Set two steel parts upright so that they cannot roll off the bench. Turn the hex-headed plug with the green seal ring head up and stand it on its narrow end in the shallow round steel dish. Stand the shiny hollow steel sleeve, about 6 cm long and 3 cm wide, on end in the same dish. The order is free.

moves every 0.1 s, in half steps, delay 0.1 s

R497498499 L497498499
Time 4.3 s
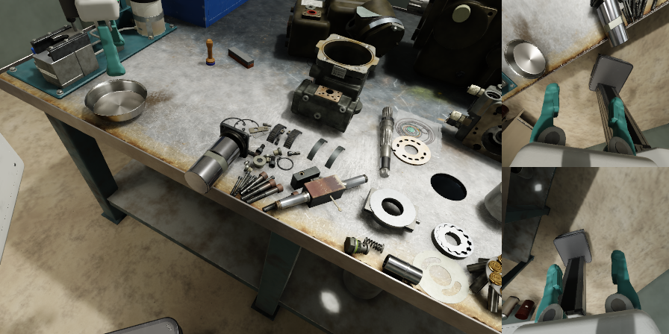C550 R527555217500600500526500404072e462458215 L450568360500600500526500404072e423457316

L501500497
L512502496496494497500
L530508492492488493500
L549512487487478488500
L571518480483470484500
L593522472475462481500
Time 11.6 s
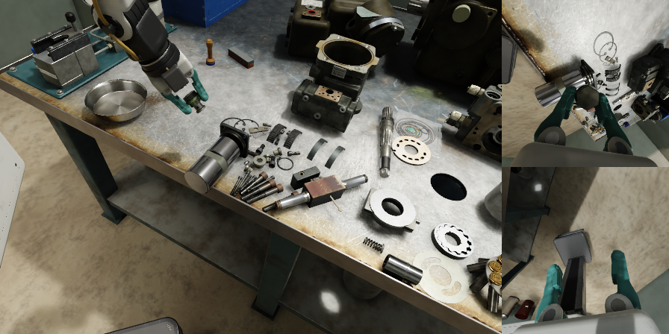C550 R526555217500600500526500404072e462458215 L472598375542590512580457541022e449478341

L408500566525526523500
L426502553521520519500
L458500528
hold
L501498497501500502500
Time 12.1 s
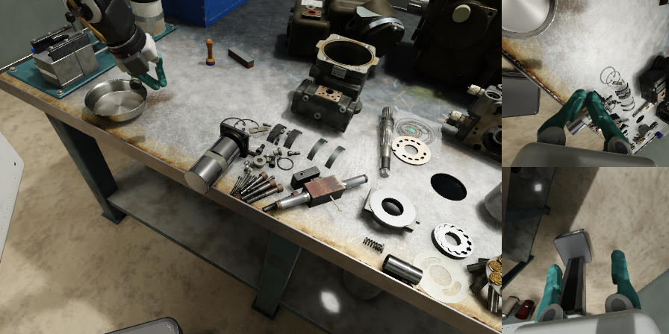C550 R526555217500600500526500404072e462458215 L456598387532592521591463521000e447479344

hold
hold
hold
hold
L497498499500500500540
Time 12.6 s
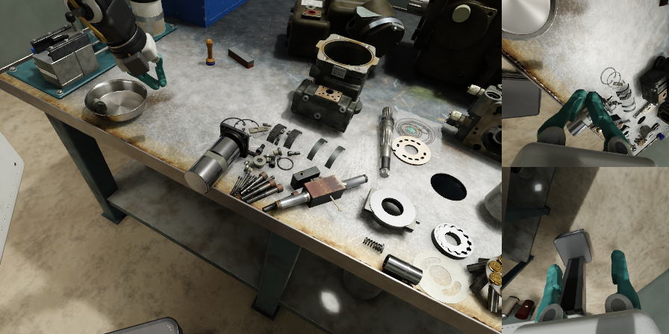C550 R526555217500600500526500404072e462458215 L457598387532593521591464521000e447479344

L499498498500500500540
L499498498500500500540
L499498498500500500540
L497498499500500500540
L497498499500500500533
hold
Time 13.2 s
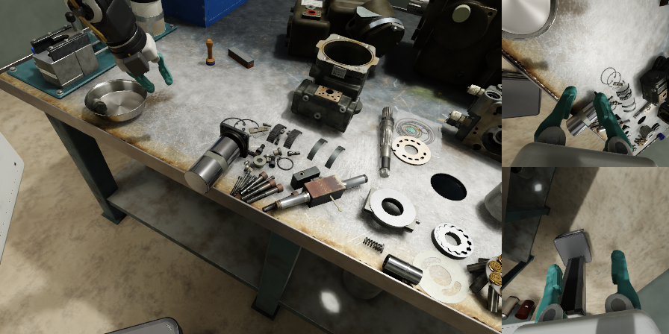C550 R526555217500600500526500404072e462458215 L456598387531593521591464521046e447479344

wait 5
L498496496
hold
hold
hold
L476504505504516503503
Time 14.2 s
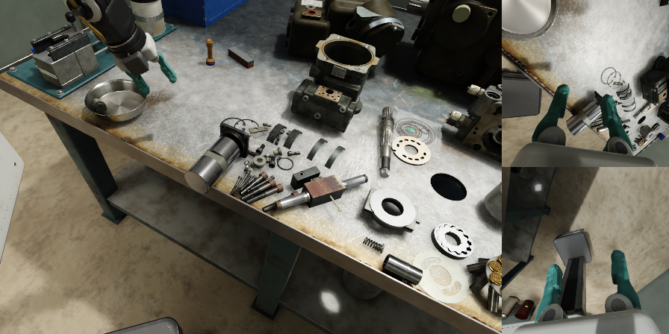C550 R526555217500600500526500404072e462458215 L456598387531593521591464521047e447479344

L453510514507530505500
L438514520510540506500
L438514520510540506500
L440514519510540506500
L440516519510540506500
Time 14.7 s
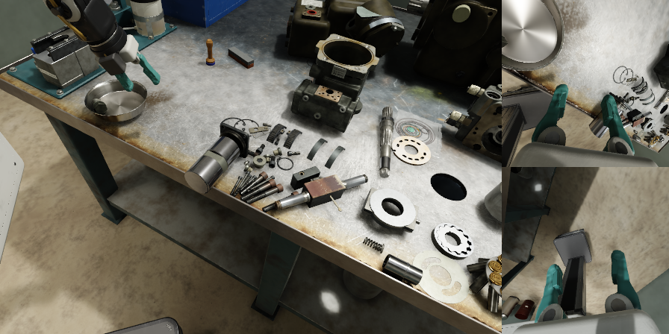C550 R526555217500600500526500404072e462458215 L444601391533593517594468491050e444484350

L440518519512540505500
L440518519512540505500
L440518519512540505500
L440520519510540506500e458524532
L442522518510538506500e447524533
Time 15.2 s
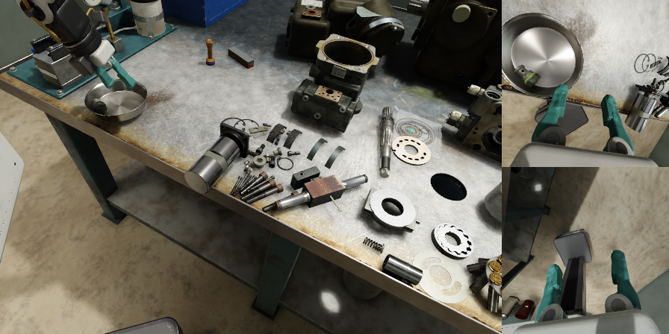C550 R526555217500600500526500404072e462458215 L430606396534593514586475456050e438491358

L440522519511538504500e439522530
L440522519511540504500e442526527
L440524519511540504500e438526524
L442524518511540504500e442528522
L446522518511536504500e442526518
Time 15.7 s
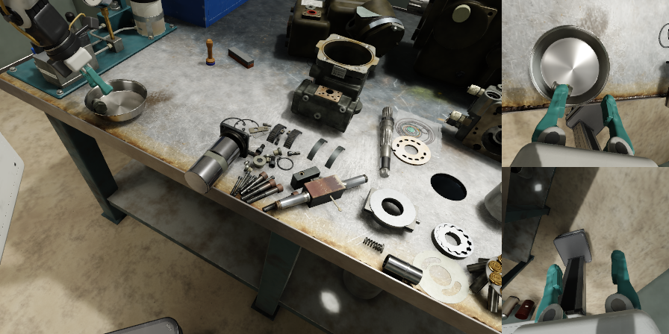C550 R526555217500600500526500404072e462458215 L415613401535593510567483428050e424497365

L463514512508524503500e460516509
hold
hold
hold
hold
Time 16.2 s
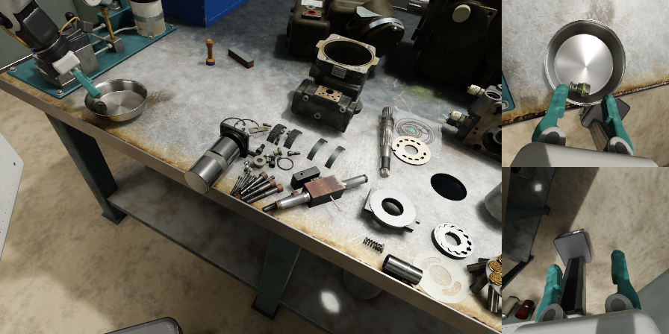C550 R526555217500600500526500404072e462458215 L411615403535593510559486421050e418499366

hold
L503524501500498500500
L507548501
L507556501500498500500
L504544500
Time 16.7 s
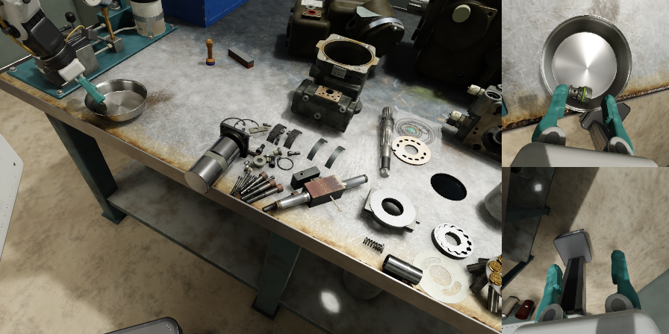C550 R526555217500600500526500404072e462458215 L412622403535593510560486421050e418506368

L502532499
L501524497
L499512498
hold
hold
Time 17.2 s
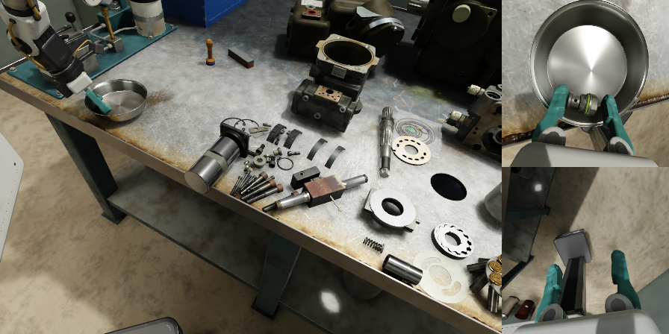C550 R526555217500600500526500404072e462458215 L413628404535593510560486421049e417510369

L499500498500498500460
L499498498500498500460
L498498496500500500460
L499498498502500499460
L499498498502500499490
L499498498500500500490
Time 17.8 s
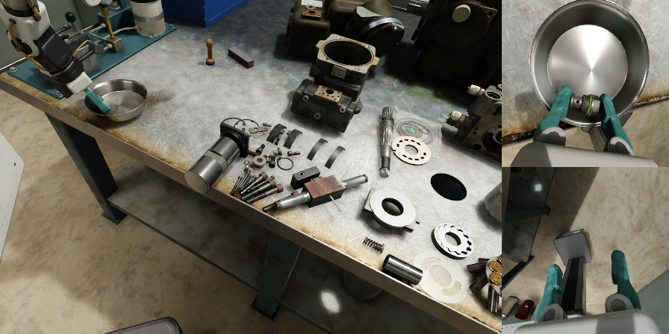C550 R526555217500600500526500404072e462458215 L412628404535593511561486422038e416510369

L499498498500500500490
L505492502
L513486504
L531480509500492500500
L545480513500482500500
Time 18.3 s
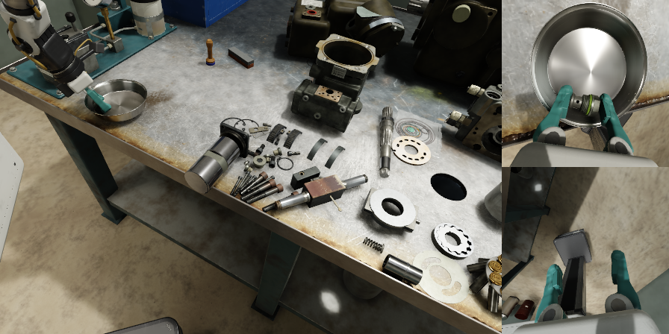C550 R526555218500600500526500404072e462458215 L414626404535593511561486422038e418508368

L546486515500472500500
L538494513500466500500
L528500511500462500500
L520504508500464500500e515500499
L511510504500476500500
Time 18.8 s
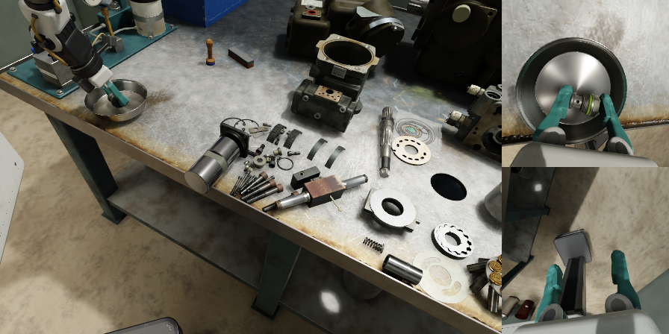C550 R526555218500600500526500404072e462458215 L424625408531593519579486441038e423506367

L504514500502488499500
L501510497
hold
hold
hold
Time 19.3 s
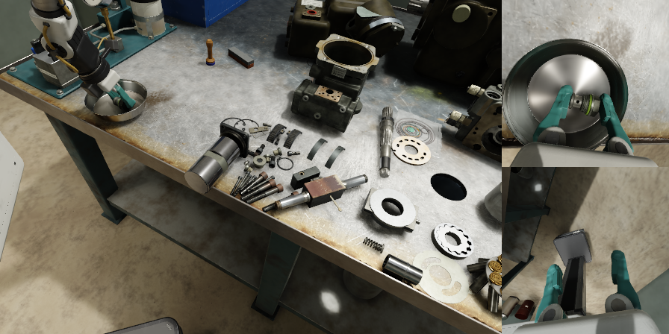C550 R526555218500600500526500404072e462458215 L425628408529593522584486447038e423508368

L499498498
L499498498500500500512
hold
hold
hold
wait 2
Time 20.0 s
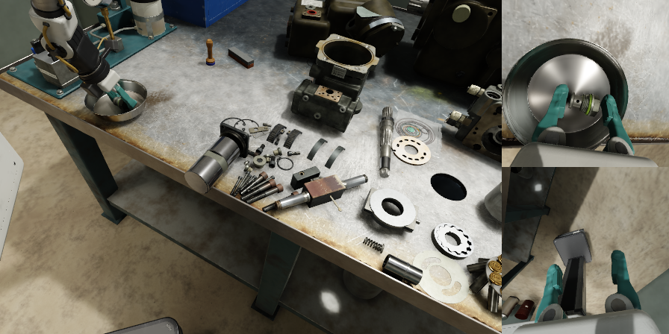C550 R526555217500600500526500404072e462458215 L425628408529593522584486447050e423508368

L497484499
L494458501
L494444501500506509500
L495450498502514521500
L498468496502520530500
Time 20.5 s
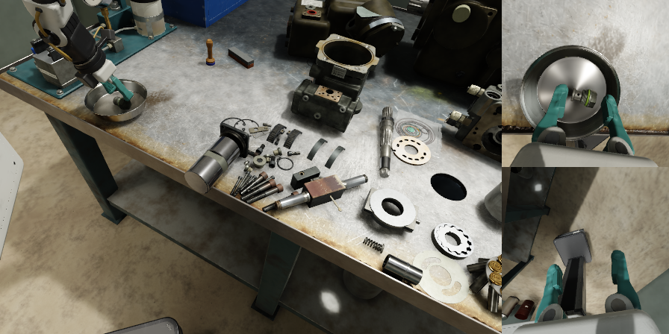C550 R526555217500600500526500404072e462458215 L424620409524595521582492444050e426500365

L499482494502522535500
L499490494502524535500
L500494491500524536500
L499494494500524536500
L499494494500524536500
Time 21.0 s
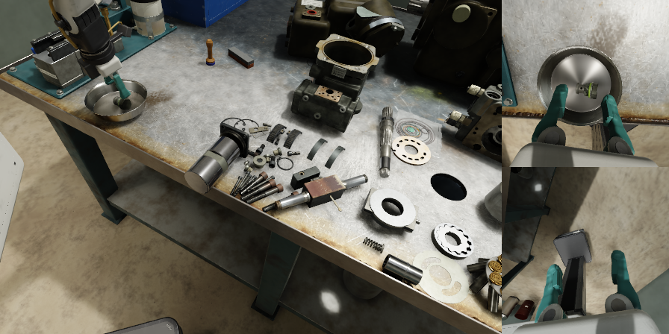C550 R526555218500600500526500404072e462458215 L424617408500598520569514429050e440499361

L499494494501526533500
L499496494500528531500
L499496494500530531500
L500496496500530531500
L499496494498530532500
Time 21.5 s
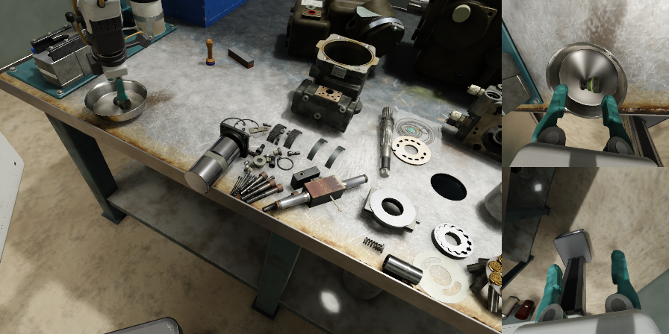C550 R526555217500600500526500404072e462458215 L424616407479595522544530415050e456503354

L498496496497530530500
L498494496497530530500
L498496496496532529500
L499496494496530529500
L500496496495530530500
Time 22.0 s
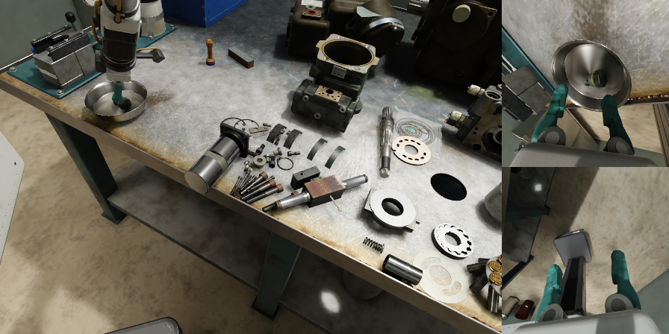C550 R526555217500600500526500404072e462458215 L424616406463589528512534407050e467511345

L500496496495530530500
L498496496493530530500e539552452
L498496496493530530500
L500496496493528530500
L500498496493528530500
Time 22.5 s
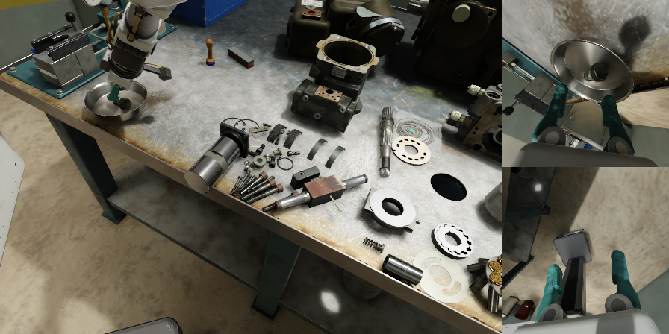C550 R526555217500600500526500404072e462458215 L424615406449579534480527406050e476523334

L498498496491528531500
L499496498489528532500
L499496498488526530500
L500496496488524530500
L498496496487524533500
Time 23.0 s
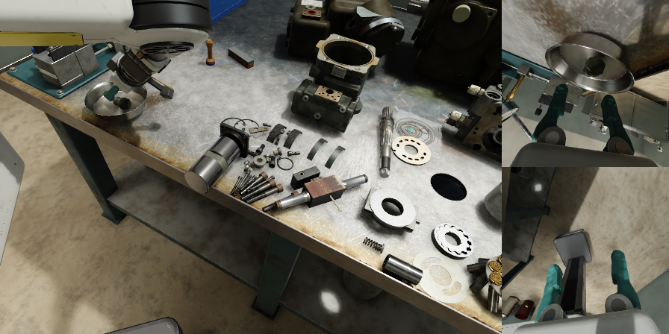C550 R526555217500600500526500404072e462458215 L424615405438567540454510412050e479533325

L499496498489520528500
hold
L499498498
hold
hold
L491524504500502500500
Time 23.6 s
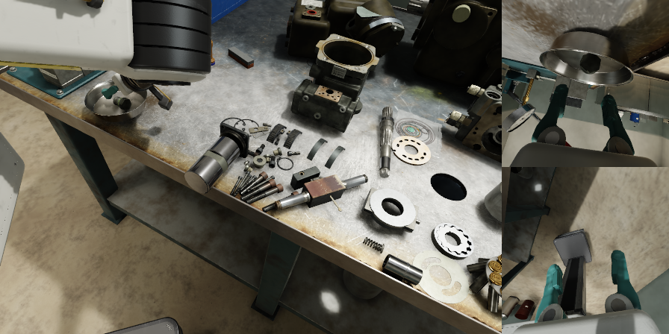C550 R526555217500600500526500404072e462458215 L425614405434562543446500416050e479537322

L487548509
L488556508500502500500
L496544504
L498534501
L499526498
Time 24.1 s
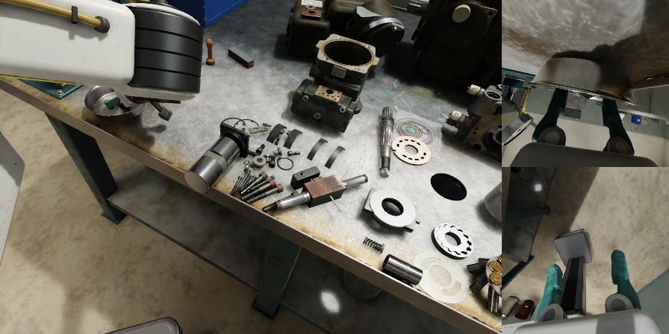C550 R526555217500600500526500404072e462458215 L423625407434561543445500417050e476546324

L499516498
hold
hold
hold
L499498498500502500460
L499498498500502500460
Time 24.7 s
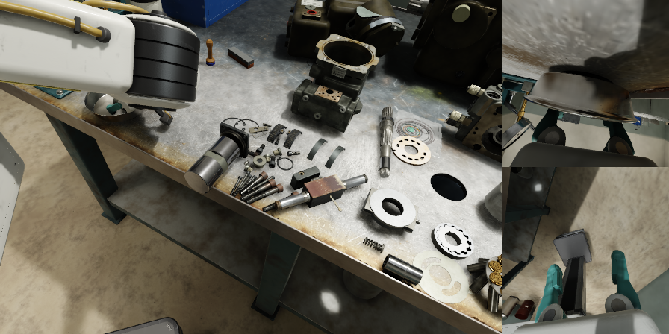C550 R526555217500600500526500404072e462458215 L423627407434561544445500417050e475548324

L497498499500500500460
L497498499
L497498499500500500464
hold
L499486498
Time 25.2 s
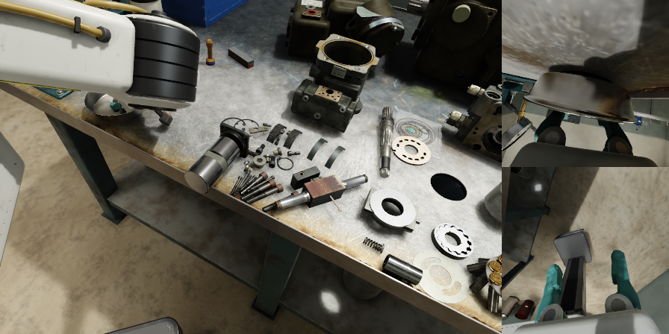C550 R526555217500600500526500404072e462458215 L423627407434561544444500417025e475548324

L499466498
L500448500505496493500e516460496
L499440503513488485500
L497446504520484477500
L495460503522480471500
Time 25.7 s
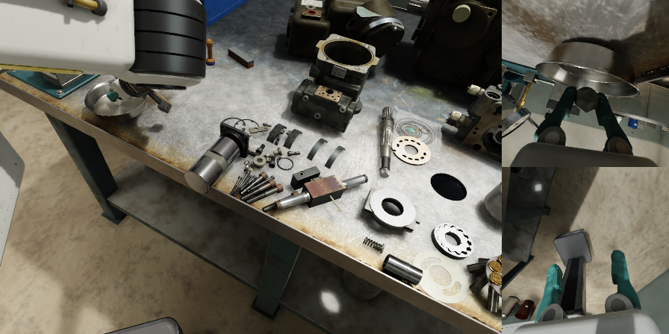C550 R526555217500600500526500404072e462458215 L423617407437564544450510414025e478538325

L495476503522480471500
L496484504522478471500
L497488504520478472500
L497490504519478471500
L497496504519478471500
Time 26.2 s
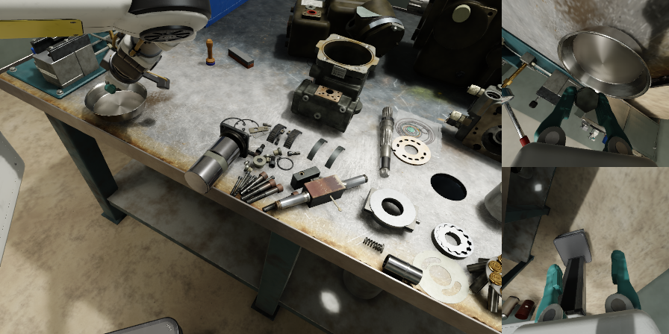C550 R526555217500600500526500404072e462458215 L422613408446571545472535411025e478527330

L496496504518478469500
L496498504518476469500
L497496504518476469500
L496498502516476470500
L496498502514476471500
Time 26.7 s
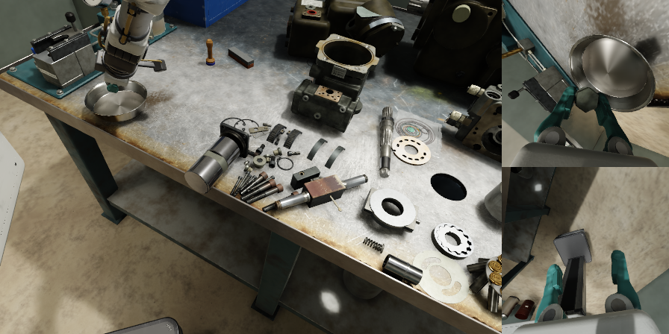C550 R526555217500600500526500404072e462458215 L422613410456577547501552415025e472515340

L497498504514476471500
L497498504514476471500
L497498504513474469500
L496498502512474470500
L497498504512474470500e420454546
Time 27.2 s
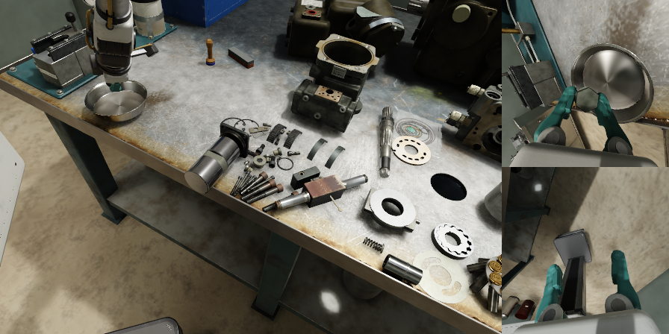C550 R526555217500600500526500404072e462458215 L421613411465581547532558425025e459504351

L497498504511474468500
L496496504511474468500
L497496504511474468500
L497498504509472469500
L497498504509472469500
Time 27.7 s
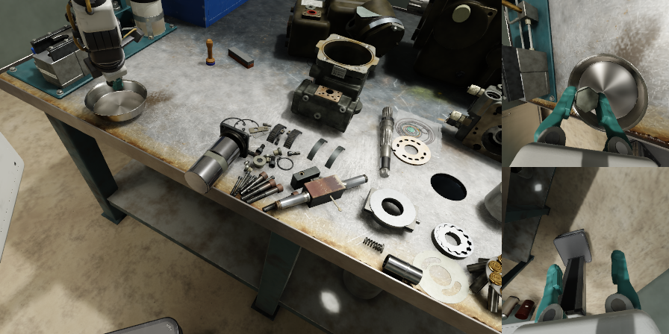C550 R526555217500600500526500404072e462458215 L421613412476584548562551441025e439496360

L496498502507474470500
L496498502507474470500
L496498502506474468500
L496500502506472468500
L496502502505472469500
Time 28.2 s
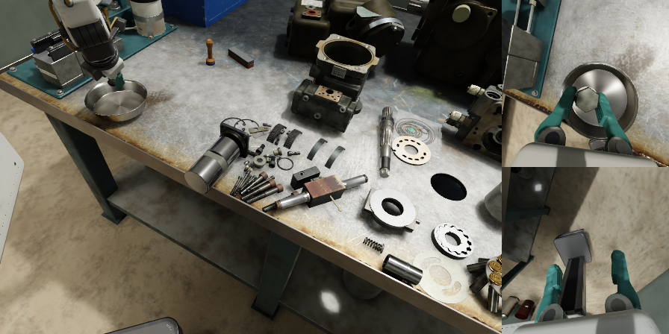C550 R526555217500600500526500404072e462458215 L420614413487586549585535461025e422494363

L499504503505472469500
L499506503502472468500
L496508502502472468500
L496510502502474468500
L496512502502474468500
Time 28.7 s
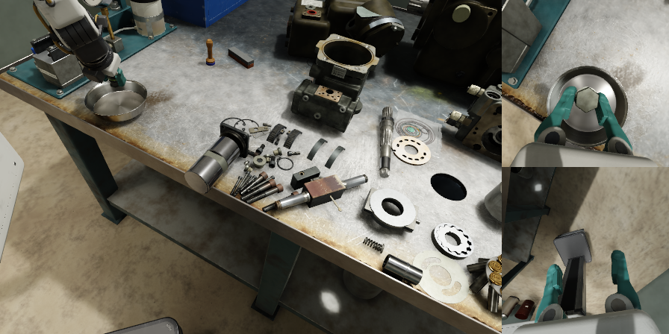C550 R526555218500600500526500404072e462458215 L420616415498587549598511483025e407498365

L496508502501478475500
L497504499500488487500
hold
hold
hold
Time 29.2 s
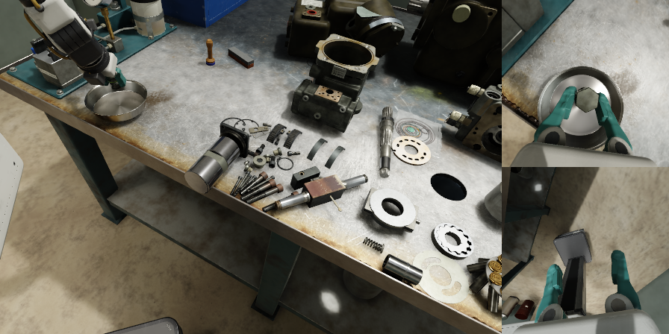C550 R526555217500600500526500404072e462458215 L420618415504587549600500493025e400500364

hold
hold
L501516497501500502500
L501534497500500504500
L501538497
L499528498502500504500
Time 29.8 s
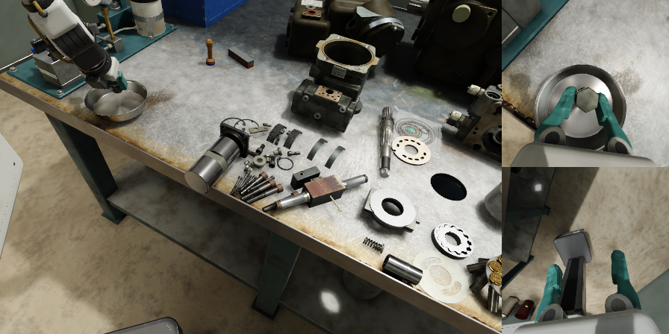C550 R526555217500600500526500404072e462458215 L420622415502587549600501493025e401505366

L498518496
L498514496
hold
hold
hold
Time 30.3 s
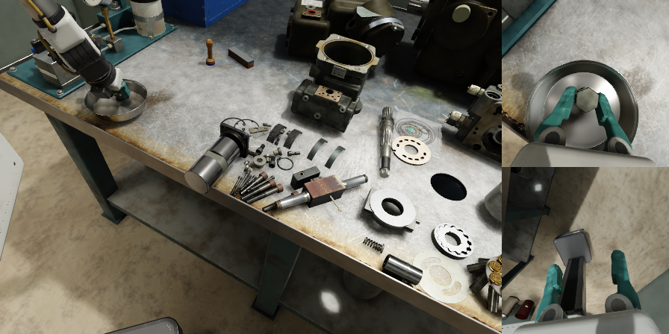C550 R526555217500600500526500404072e462458215 L420626415501587550600503493025e401508367

L501500497500500500522
hold
hold
hold
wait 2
L499492498
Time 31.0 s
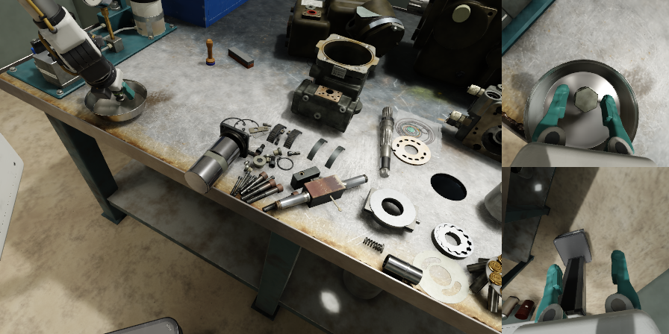C550 R526555218500600500526500404072e462458215 L420627415501587550600503493047e401509367

L499476498
L502454495499498498500
L517430485496496493500e506434481
L539416470492494488500e512420474
L562424454487490482500
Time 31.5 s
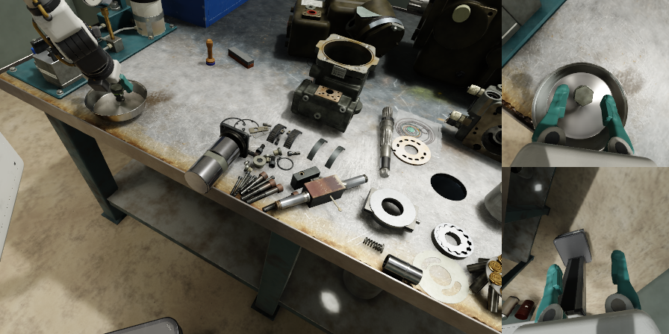C550 R526555218500600500526500404072e462458215 L422617413503588548600500495047e403497364

L580442440485486479500
L590460430481482476500
L598470427480482474500
L598480427478482473500
L598484427478482473500
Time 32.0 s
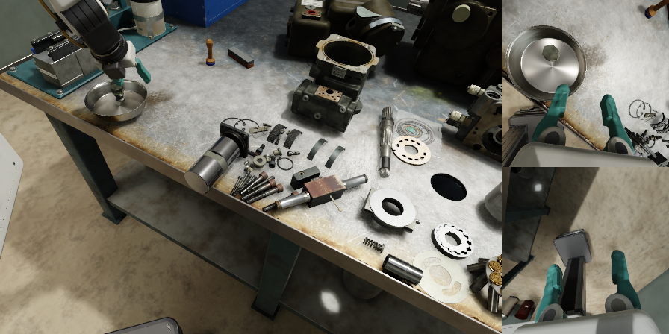C550 R526555217500600500526500404072e462458215 L442605398514592537598481509047e409486359

L599490424476480474500
L599492424476480474500e512510505
L600496423476482474500
L599498424477482476500
L598498427475482477500
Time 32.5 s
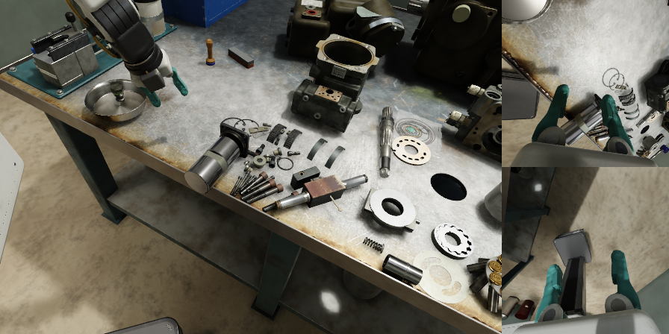C550 R526555217500600500526500404072e462458215 L466604380529593522589465530047e413488361

L598498427473482478500
L598496427473482478500
L597496425472482480500e514552524
L597496425471482478500e514560524
L595496426472482480500e518564522
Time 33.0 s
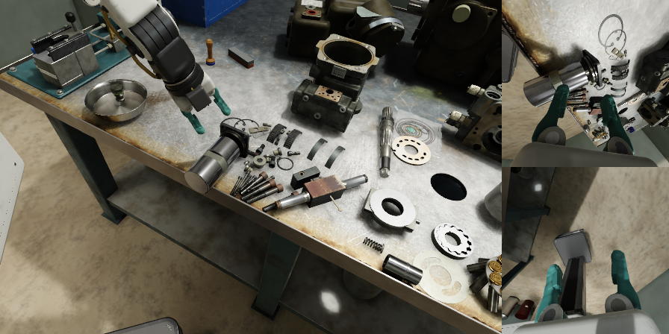C550 R526555217500600500526500404072e462458215 L491604362542590507576460551047e418499366

L597498425471482481500
L598496427471484481500
L598496427471484481500
L598496427469484482500
L597496425469484482500
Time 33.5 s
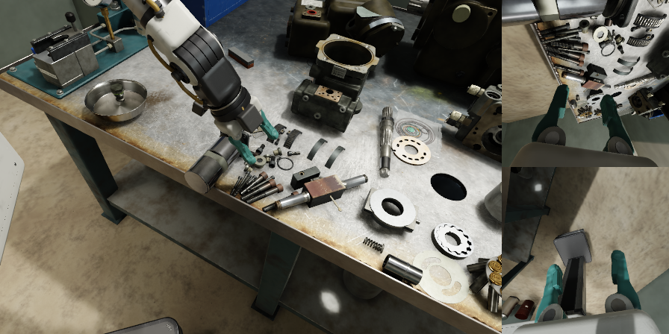C550 R526555217500600500526500404072e462458215 L514603345555583492562465571047e427515368

L595496426468484485500e546586493
L598500427468484485500
L596504428468484485500
L596510428468486485500
L594514429466486486500
